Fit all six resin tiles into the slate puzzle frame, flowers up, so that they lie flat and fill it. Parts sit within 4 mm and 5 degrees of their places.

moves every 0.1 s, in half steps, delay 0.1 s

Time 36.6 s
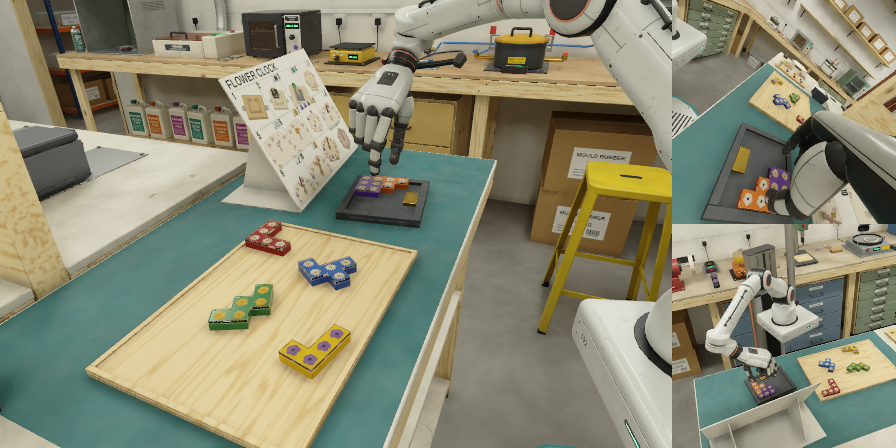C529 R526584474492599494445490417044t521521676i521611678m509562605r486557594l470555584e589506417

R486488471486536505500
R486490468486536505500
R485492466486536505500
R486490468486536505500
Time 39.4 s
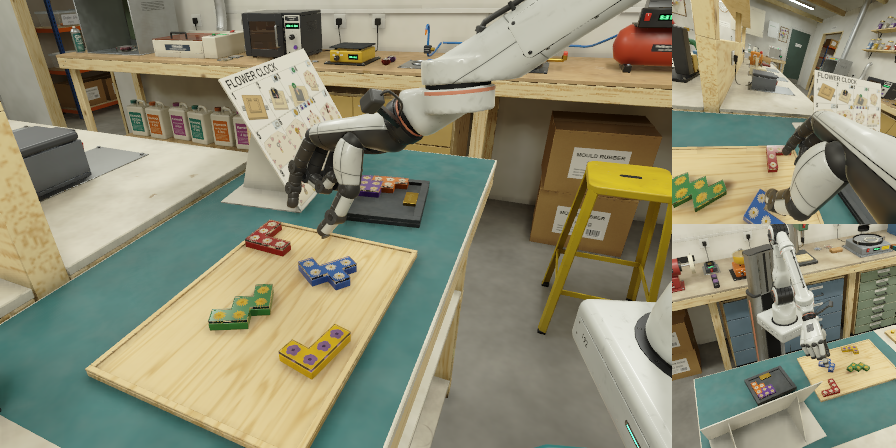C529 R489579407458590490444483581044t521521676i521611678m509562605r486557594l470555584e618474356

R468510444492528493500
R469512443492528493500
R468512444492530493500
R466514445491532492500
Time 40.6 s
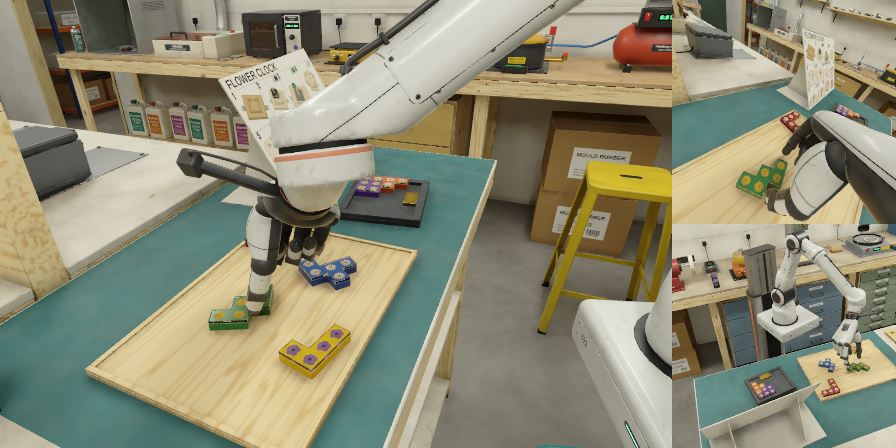C529 R473591379468595499498500600044t521521676i521611678m509562605r486557594l470555584e588480353

hold
R501498502
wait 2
R502506509
R500514517
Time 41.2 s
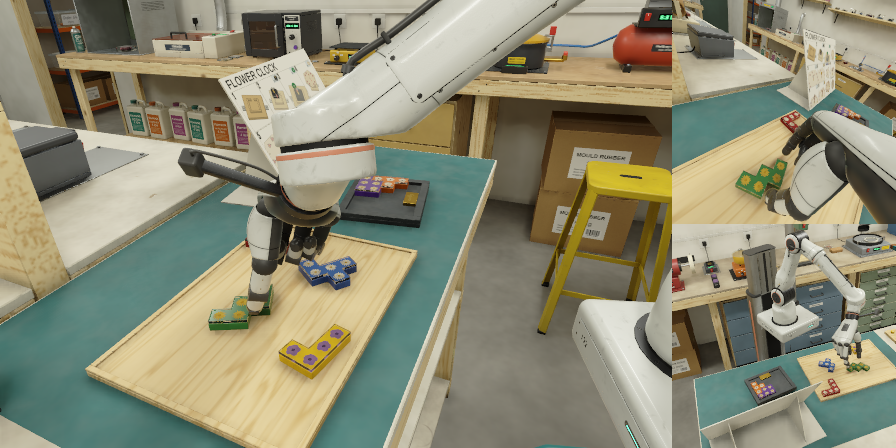C529 R473590379468595499497500600044t521521676i521611678m509562605r486557594l470555584e588480353

R501522514
R502522506
R503520500
R502514499500502500500
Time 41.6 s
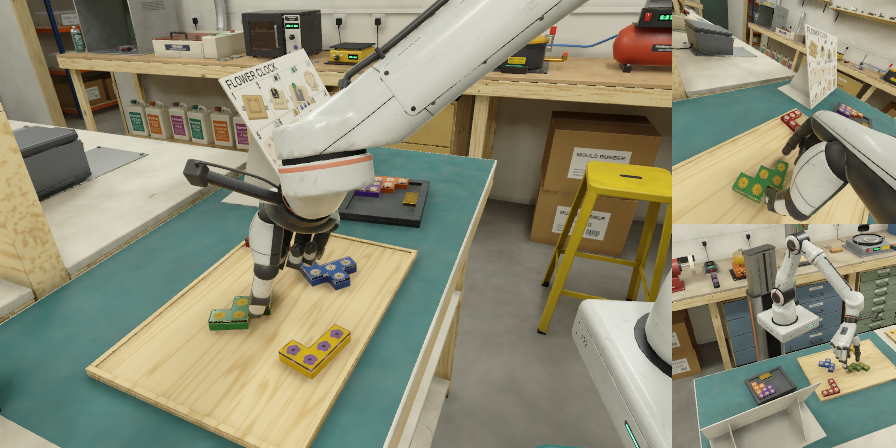C529 R473595382468595499497500600044t521521676i521611678m509562605r486557594l470555584e586481354

R502506499
hold
hold
hold
hold
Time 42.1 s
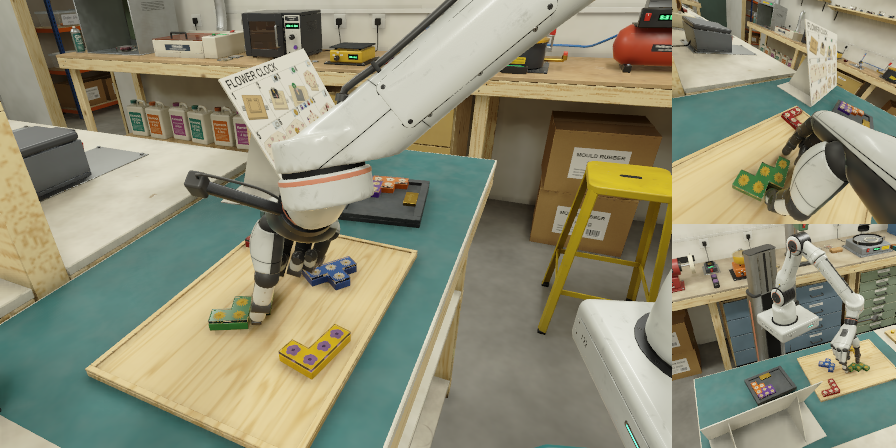C529 R473597382468595499498500600044t521521676i521611678m509562605r486557594l470555584e585481354

Rt500507500i500495500
hold
Ri500495500
Rt500504500i500495500
Rt500504500i500495500
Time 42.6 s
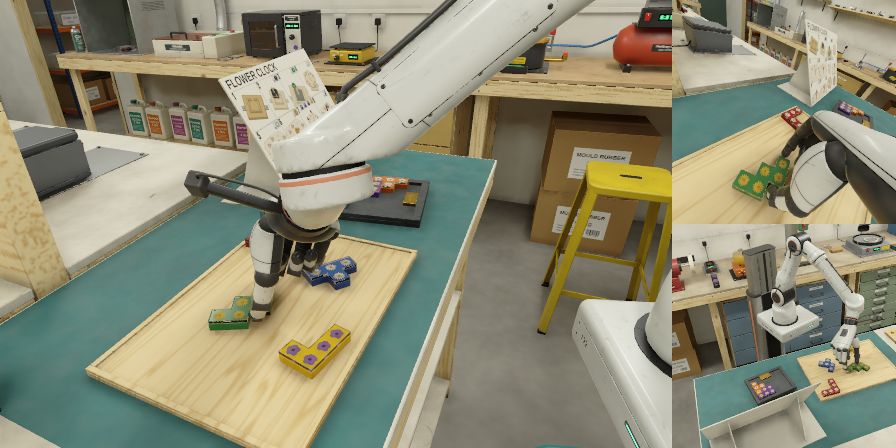C529 R473597382468595499498500600035t521528676i521606678m509562605r486557594l470555584e585481354

Ri500495500
Rt500499500i500494500
Rt500502500i500496499
Rt501511499i501490498m500500497r500501497l500501498
Rt501519496i502484496m500499495r500500496l501500496
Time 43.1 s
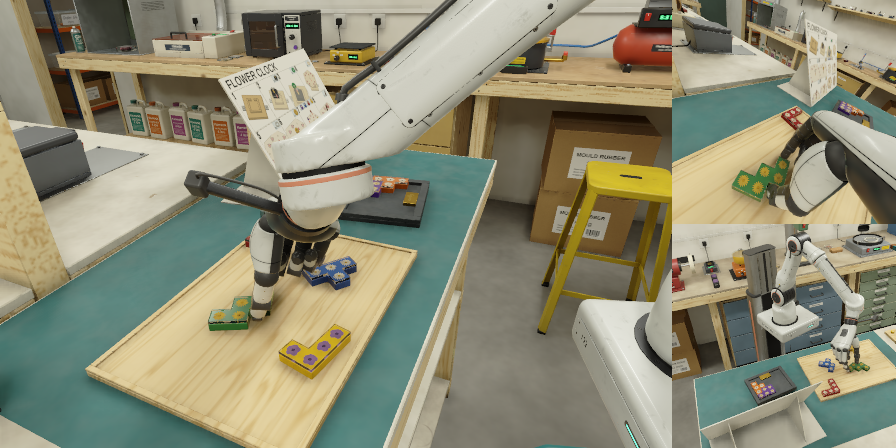C529 R473597382468595499498500600031t521529677i522601678m509562605r486557594l470555584e585481354

R501490502t501521496i502482496r500500496l501501496
R501476502t501521495i502480495m500500495r500500496l501501496
R506462505m500500495r500500496l501501496
R514454515t502520496r500500496l500501497
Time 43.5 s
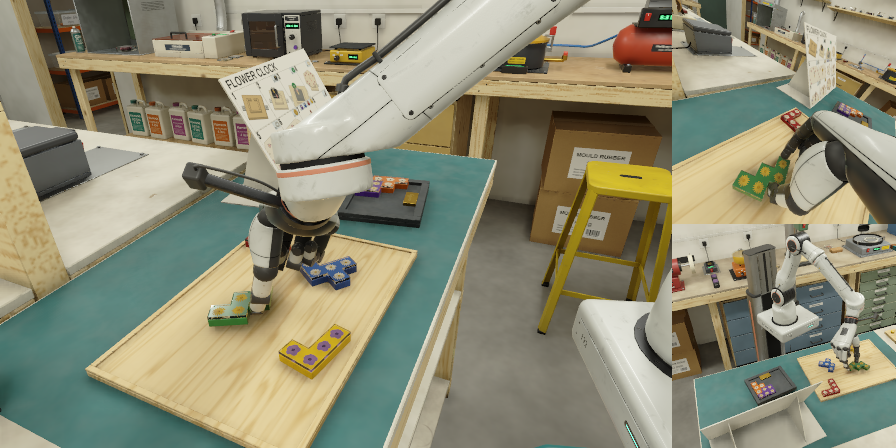C529 R472594382468595499498500600028t521532676i521600678m509561598r486557588l470557579e586481354

R526454531500502500500m500500496r499501496l500500497
R539460551500504500500m500500496r499501496l500501497
R551468567500506500500
R561474577500508500500m500501497r500501497l500501497
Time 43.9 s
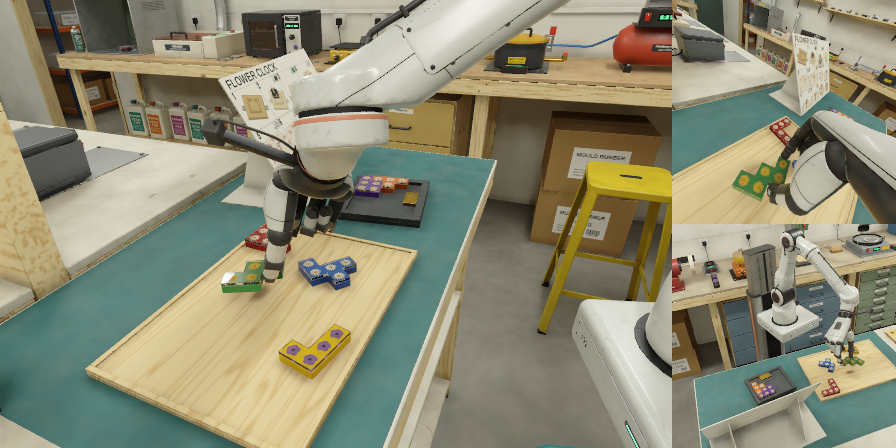C529 R479585390468595500499500600028t521532676i521600678m509561593r486558583l470558575e594478356

R563480580500508500500
R565484583500508500500m500502498r500502498l500501498
R565486583500510500500
R565490583502510499500
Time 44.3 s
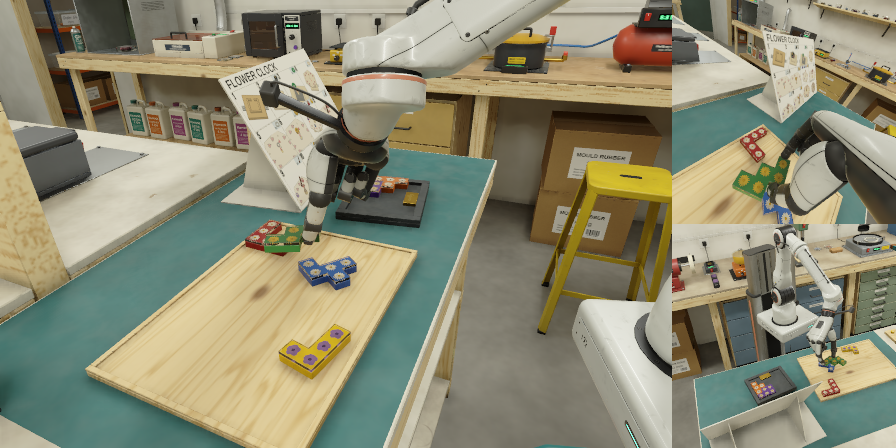C529 R492581408468595501505501600029t521532676i521600678m509563590r486559580l469559573e605475358

R565492583502508499500m500501499r499502499
R565494583502508499500
R565496583502510499500
R565498583502510499500
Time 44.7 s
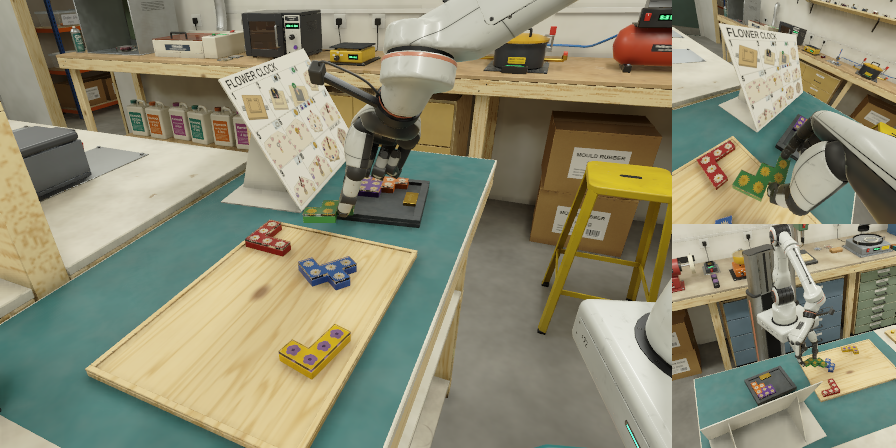C529 R506580426468595502511501599029t521532676i521600678m509564589r485561580l469559572e613475358

R565500583502510499500
R565500583503510498500
R565502583503510498500
R563506583503508500500
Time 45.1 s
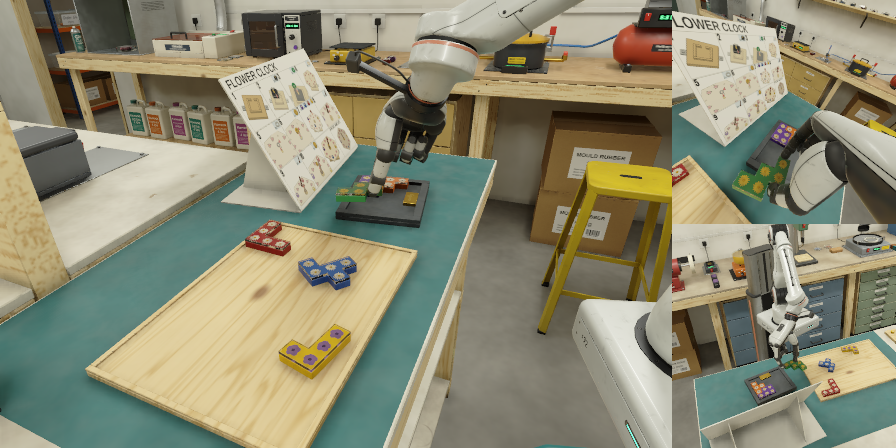C529 R520580445469595504517501599029t521532676i521600678m509564589r485561580l469559572e616474358

R563508583503508500500
R563510580502510499500
R557512572503510498500
R551514564503508498500
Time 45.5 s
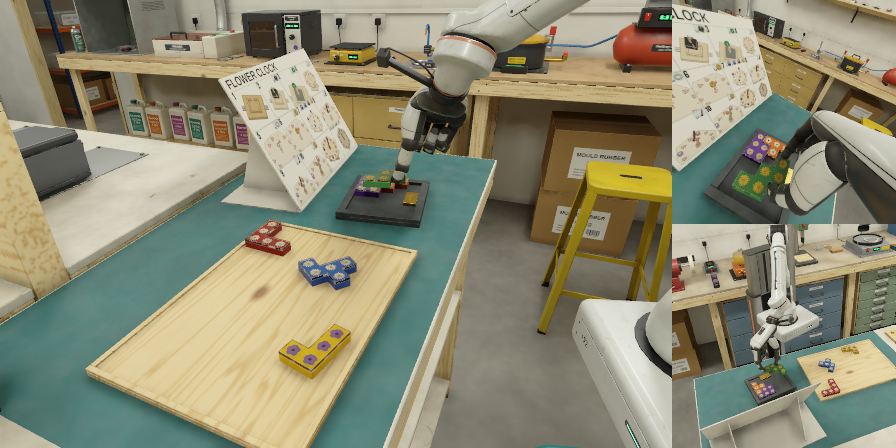C529 R534582462469595506522501598029t521532676i521600678m509564589r485561580l469559572e615475360

R543516557503506500500
R536518548503506500500
R526524535
R517526522502504499500
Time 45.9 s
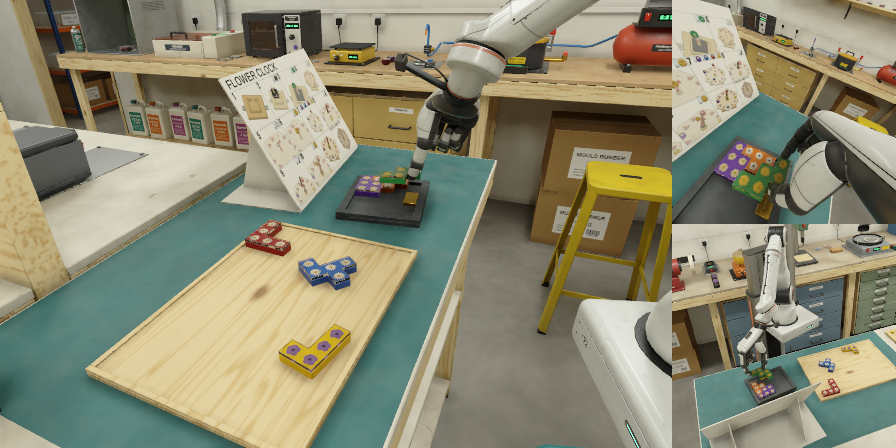C529 R543586474470595508526501597029t521532676i521600678m509564589r485561580l469559572e612475364

R508522511
R502510503
hold
hold
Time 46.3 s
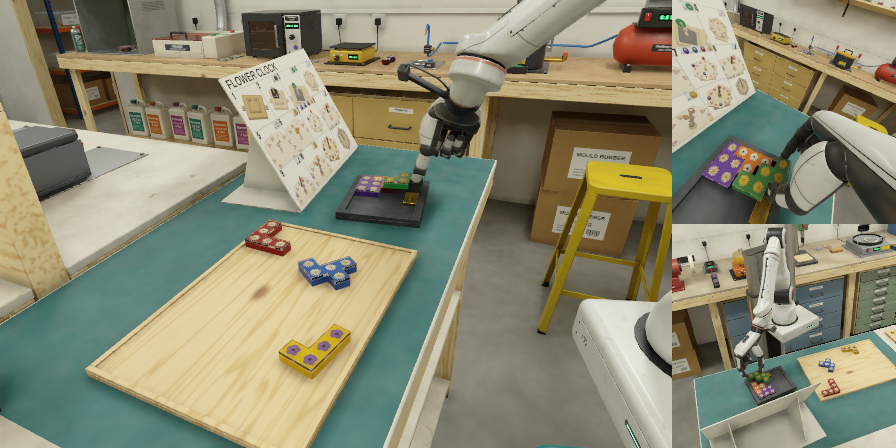C529 R544590477470595508527500596029t521532676i521600678m509564589r485561580l469559572e610476368

R500498500502500499500
hold
hold
Rt501521496i503480496
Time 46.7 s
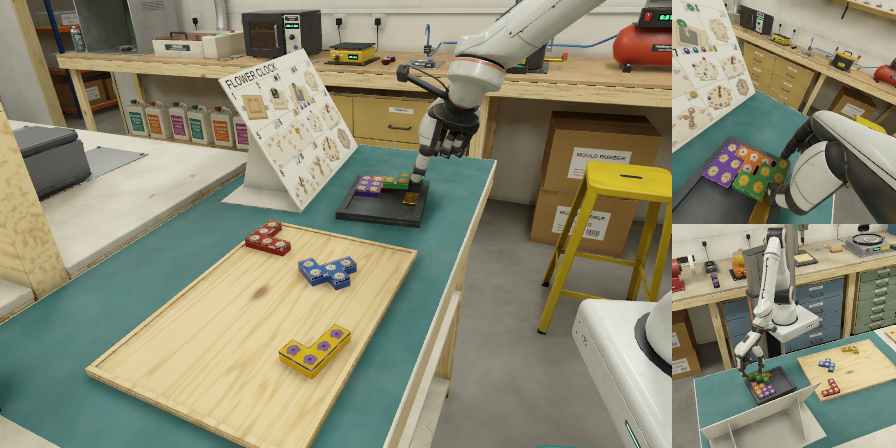C529 R544590477471595509527500596029t521532676i521600678m509564589r485561580l469559572e610476368

hold
R500498497
hold
R500500497
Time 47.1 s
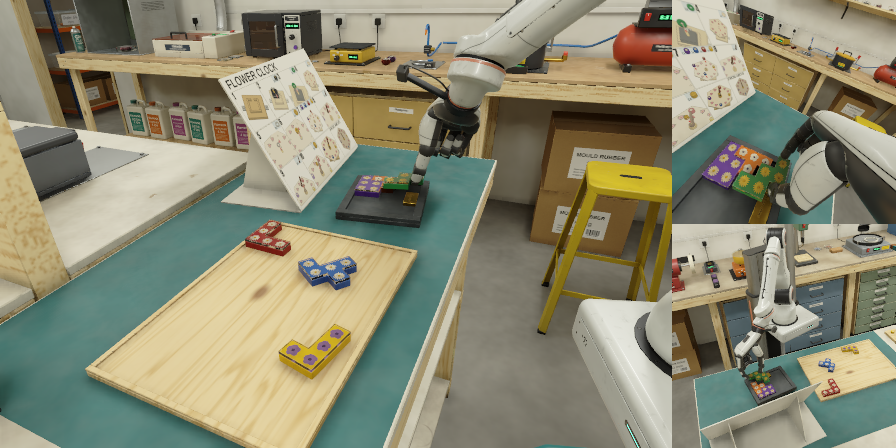C529 R544590477471595509527500596029t521532677i521600678m509564589r485561580l469559572e610476368

hold
hold
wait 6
R496502501501502504500
R493504500503502508500
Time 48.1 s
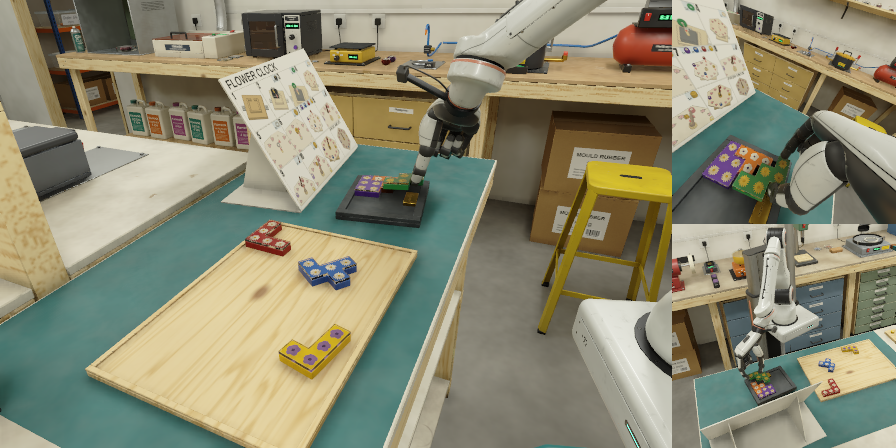C529 R544590476471595509527500596029t521532677i521600678m509564589r485561580l469559572e610476368

R494506499502502506500
R499504498
R500504500
R502502499
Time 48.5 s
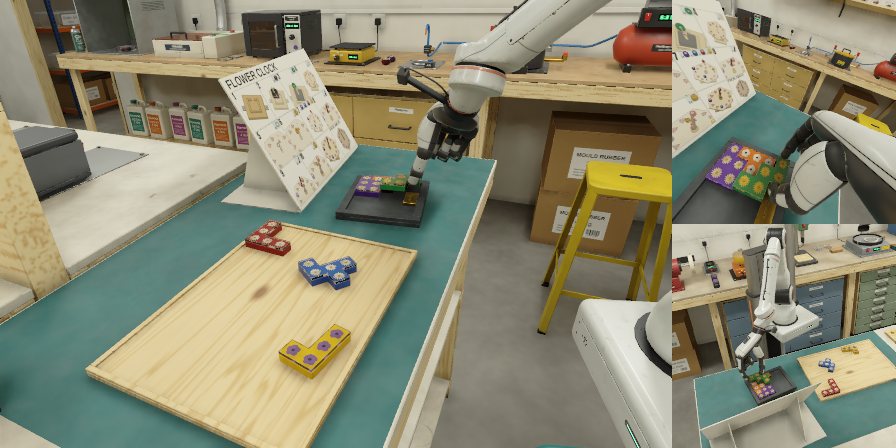C529 R543592477467594510529500596029t521532677i522600678m509564589r485561580l469559572e610476368

R502504499
R502506499
R498506501
R497506502
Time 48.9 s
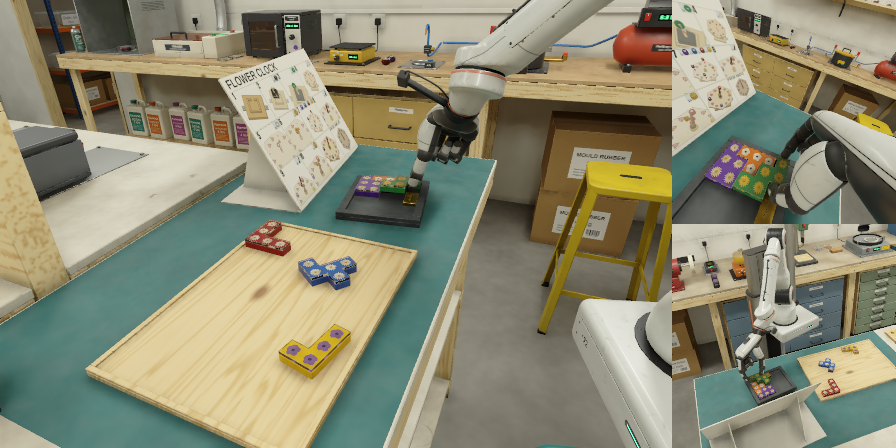C529 R543593477467594510528500596029t521532677i522600678m509564589r485561580l469559572e609476369

R498506501
R502504499
R502502499
hold
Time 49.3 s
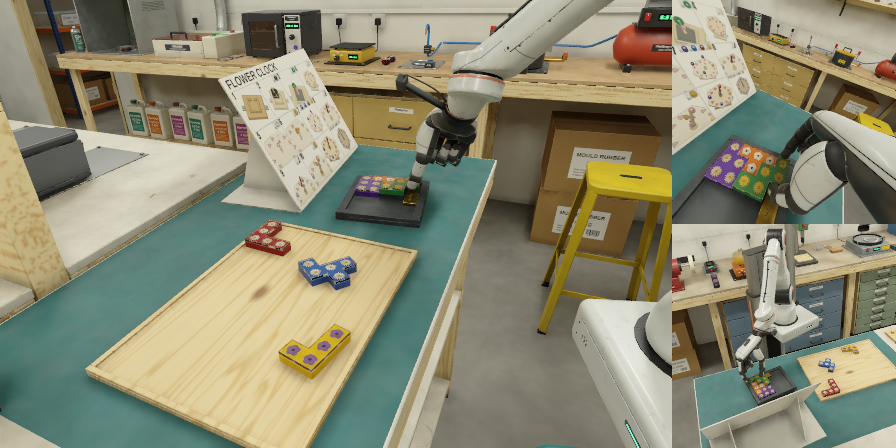C529 R542594477467594510528500596029t521532677i522600678m509564589r485561580l469559572e608476370

R502500499
hold
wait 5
Rt501510498i501490498
Rt501500500i500499500
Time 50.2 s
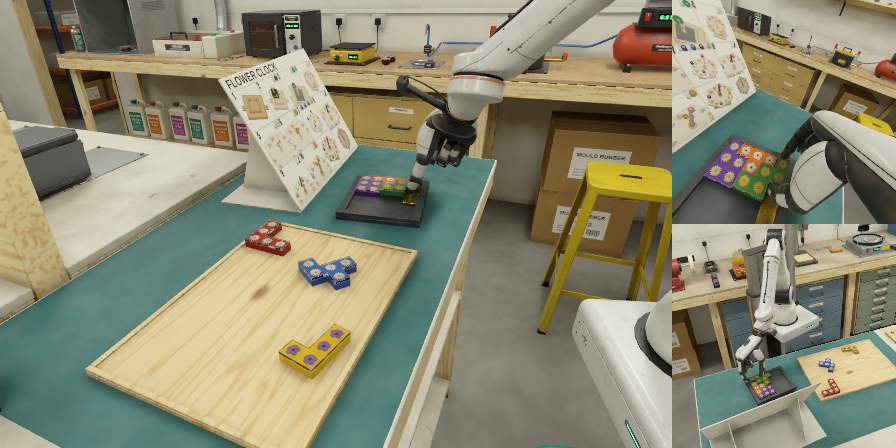C529 R543595477467594510529500596029t521532677i521600678m509564589r485561580l469559572e608476370

Rt500499500i500501500
Rt500499500i500502500
Rt500499500i500502500
Rt500498500i500502500
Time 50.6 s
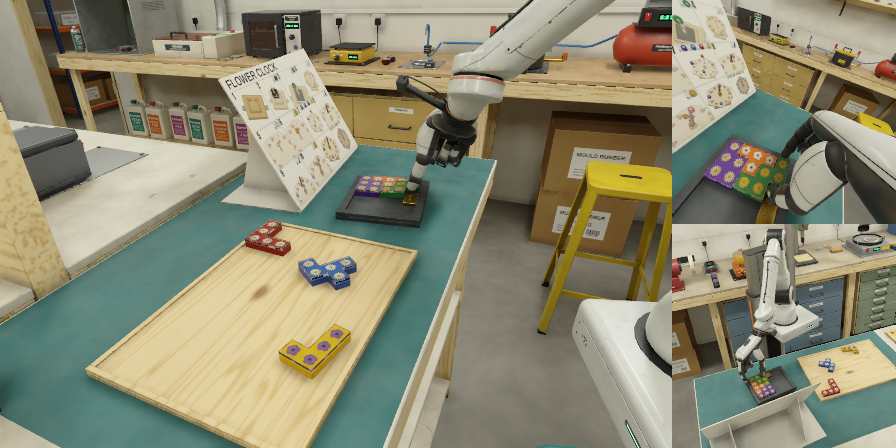C529 R543595477467594510529500596033t521530677i521603678m509564589r485561580l469559572e608476370

Rt500495500i500505500m500498506r500499502l501498504
Rm500499508r500497509l500498504
Rm500500508r500499507l501497508
Rm500500509r500499504l500499505
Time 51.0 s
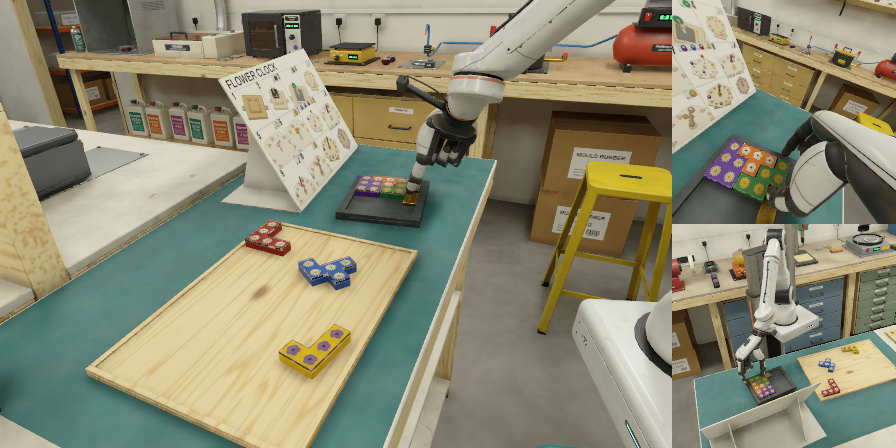C529 R543595477467594510529500596039t521525677i521608678m509563596r486558585l469557576e608476370

R502498499m500499507r500500503l501500504
R502494499m500499506r500500503l501500502
R500488500r500500503l501500502
R500482500r500500503l500500502
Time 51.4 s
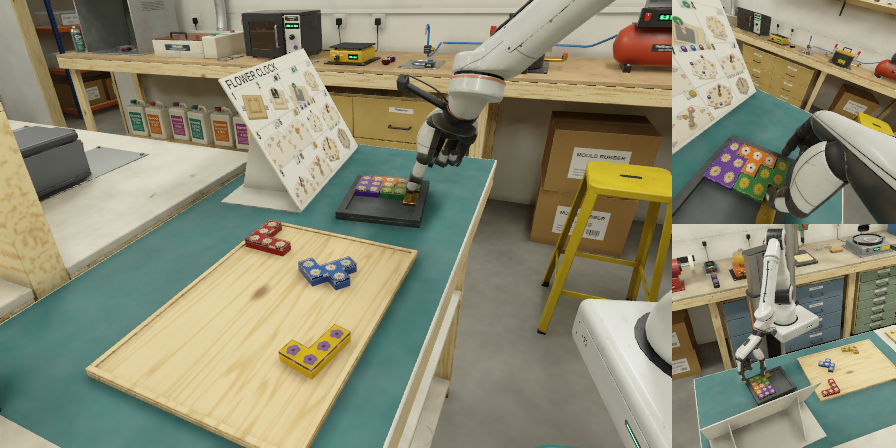C529 R543594477467594510529500596039t521525677i521608678m509562604r486559590l469556581e609476370

R500486497l500500502
Rr500499502
R500498500l501499501
R500498500r500499502l501499501
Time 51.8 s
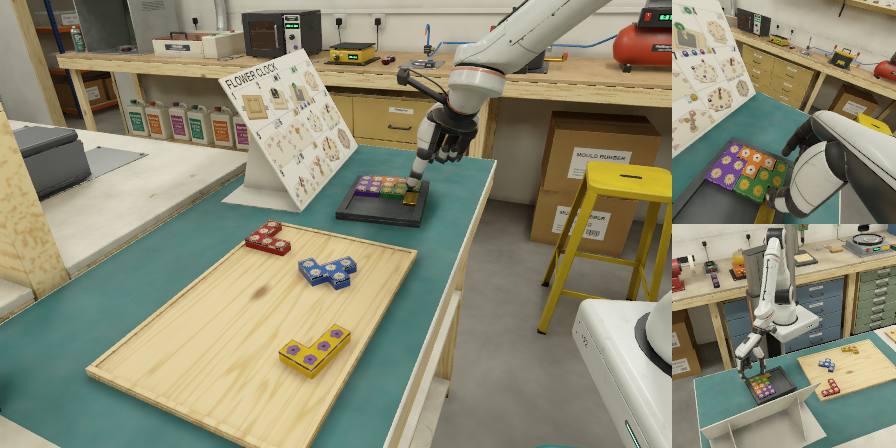C529 R543592477467594510529500596039t521525677i521608678m509562605r486558593l469556584e610476369

hold
hold
R495482494501500502500t500506500i500494500
R486466488
R472460476501502502500t500506500i500494500
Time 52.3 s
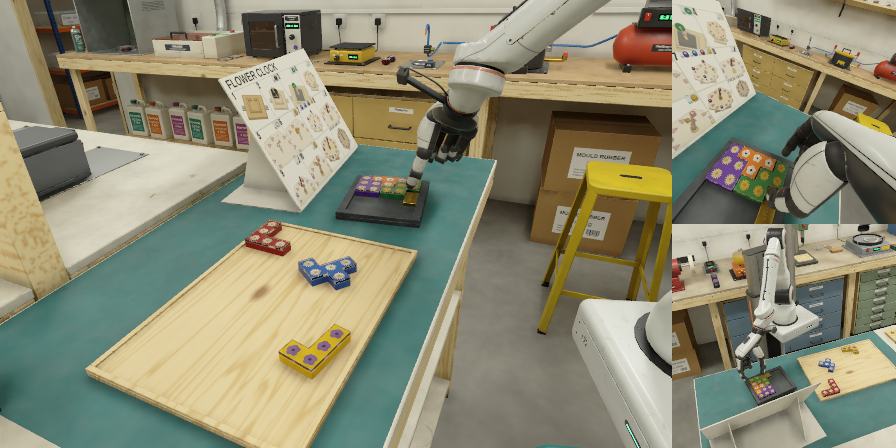C529 R542591477467594510529500596037t521526677i521607678m509562605r486557594l470555585e610476368

R458466464501504504500t500505500i500494500
R444470452502504506500t500504500
R432476443502504506500i500496499r500500499
R425482437503504508500t501509498i501490498m500500497r500500497l500501498
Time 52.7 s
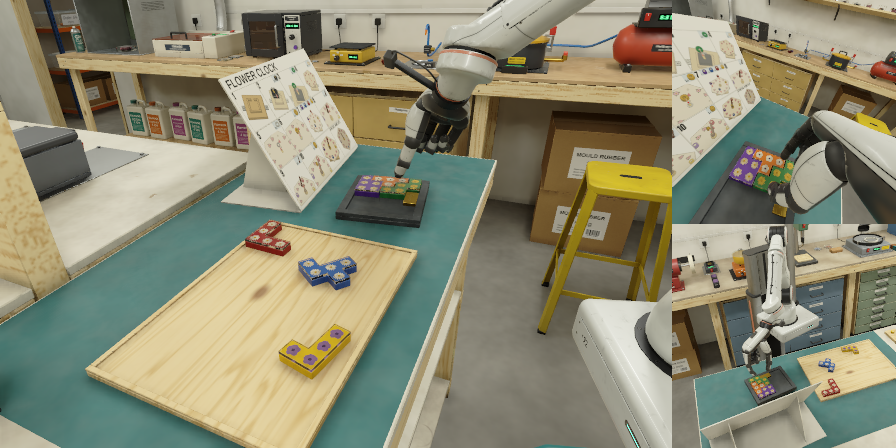C529 R534583470464593513531499595026t521533677i522599678m509562605r486557594l470555585e612475363

R423486435502504509500t500501500i499500500m499500500r500500499l500501500
R422490433502504509500r500500501l500500501
R419494433502504509500i499504501m500500502
R421500435502504509500i500501500m500500501
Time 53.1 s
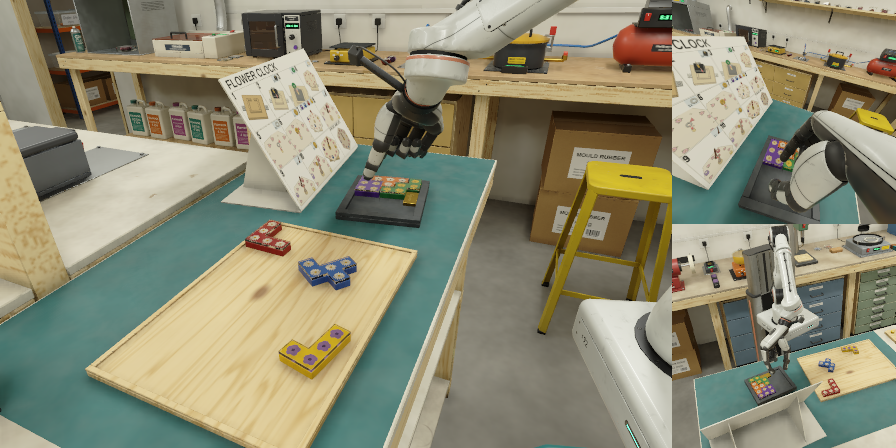C529 R517579456460590517535498594021t521536676i521596678m509562605r486557593l469556584e610475362

R419502433502504509500
R419504433502504509500
R421504435502504509500
R419510433502504509500
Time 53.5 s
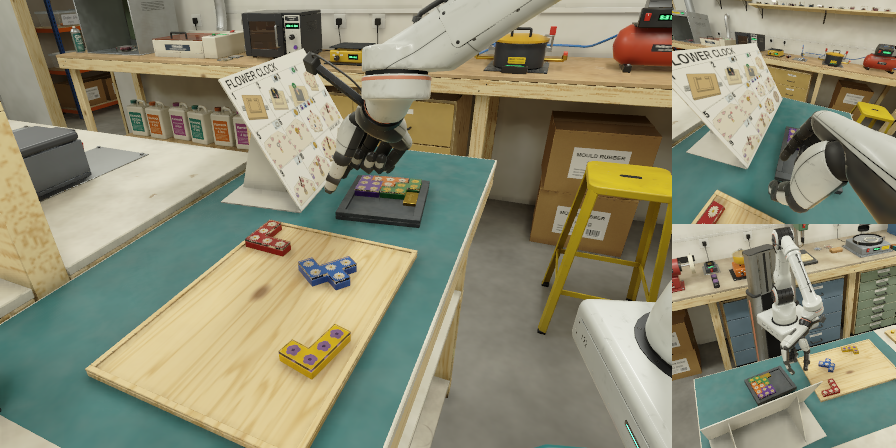C529 R499579442455587521539498592023t521535677i522597678m509562605r486557594l469555585e602476362

R423514435502504509500
R429516439500504507500
R435518444500502507500
R443522451500502507500
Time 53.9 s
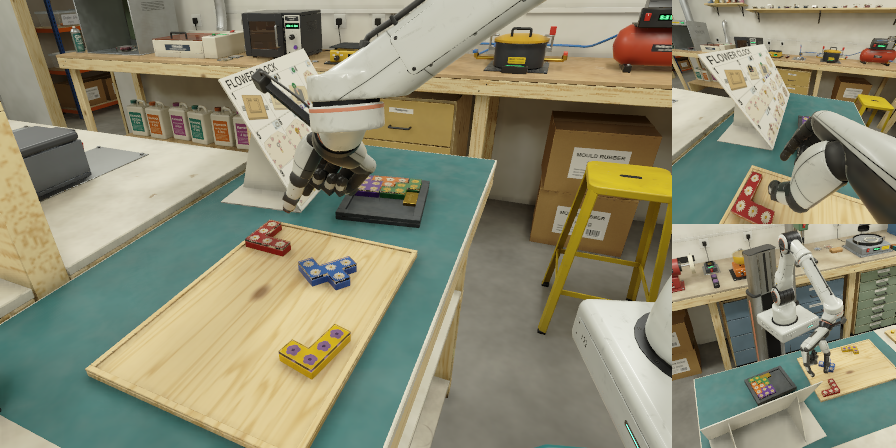C529 R482582428452584524543499590023t521535677i522597678m509562605r486557594l469555585e590479362

R453526461500502507500
R467532472
R482534483500500503500
R494522492
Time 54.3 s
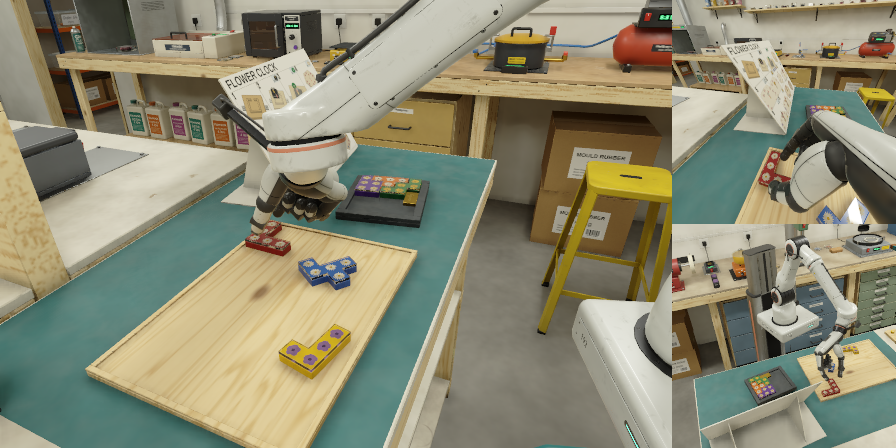C529 R471588419449582526545500589023t521535677i522597678m509562605r486557594l469555585e580484360

hold
hold
hold
hold
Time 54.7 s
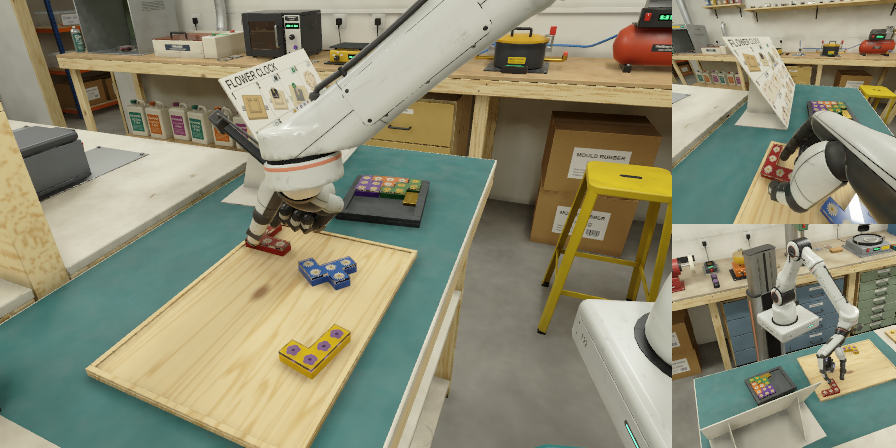C529 R470591418448582526545500589023t521535677i522597678m509562605r486557594l469555585e578485360

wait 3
R501496502
hold
R503498500
hold
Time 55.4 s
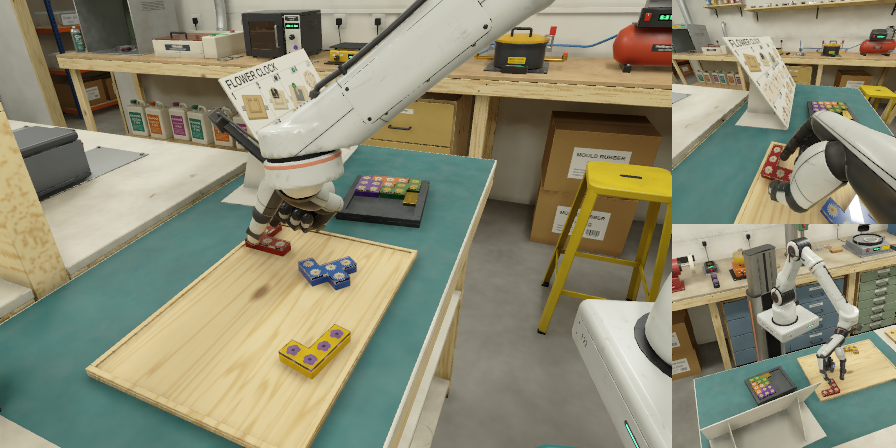C529 R470590418448582526545500589023t521535677i522597678m509562605r486557594l469555585e578485360

R504500502501500502500
R506506508
R508514511
R508522507
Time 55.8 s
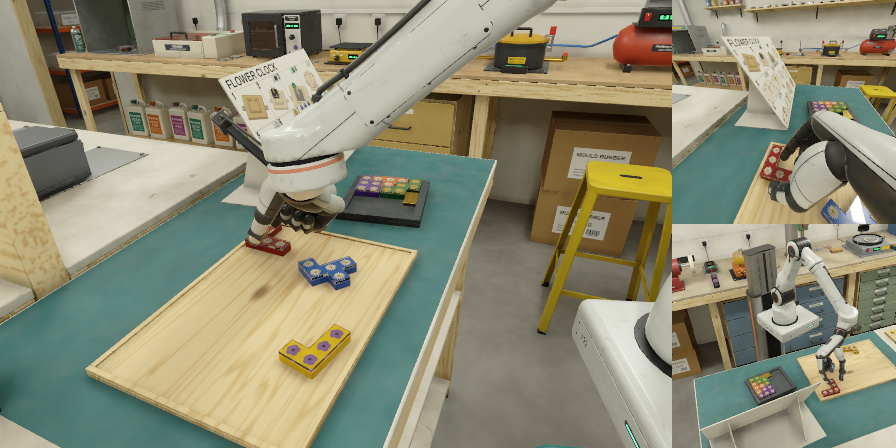C529 R471591419448581526545500589023t521535677i522597678m509562605r486557594l469555585e578485360

R505522504
R503520500
R503514500
R503508500
